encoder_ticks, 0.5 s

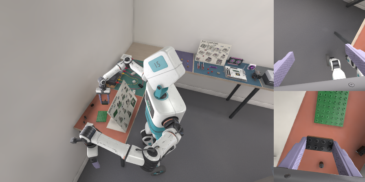R joints 101 62 -119 91 -76 66 -55, 480 -352 889, 2 17 -99, 98 -21 -1, 62. L joints 123 35 -111 72 -64 98 -146, 532 256 1148, 0 0 -100, 0 -100 0, 128. Torso joints 395. Base. Camera 400 601 2029, -17 -67 -73, -98 21 4
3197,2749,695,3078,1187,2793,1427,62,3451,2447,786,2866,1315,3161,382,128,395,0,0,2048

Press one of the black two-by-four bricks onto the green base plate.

3145,2594,697,3014,1195,2726,1509,52,3450,2448,786,2867,1315,3160,383,128,395,0,0,2048
